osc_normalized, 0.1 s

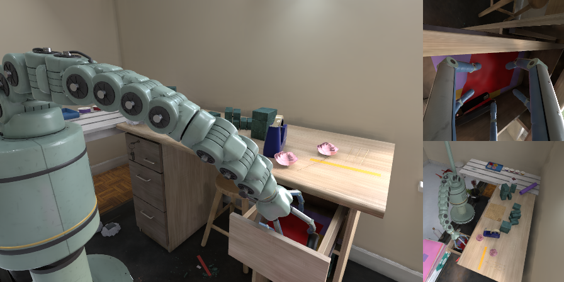R 444 -617 45, 59 -16 -79, 45 -75 49, 99, tips 0 -56 191, 53 -17 191, 33 45 191, -33 45 192, -53 -17 191. Camera -151 -786 523, 74 58 -34, 62 -78 0

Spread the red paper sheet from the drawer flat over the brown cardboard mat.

[0.003, -0.003, 0.001, 0.000, 0.000, 0.000, -0.16, 0.000, -0.011, 0.000, 0.010, -0.002, 0.000, 0.000, 0.000, 0.000, -0.005, 0.006, 0.000, -0.010, -0.002, 0.000]
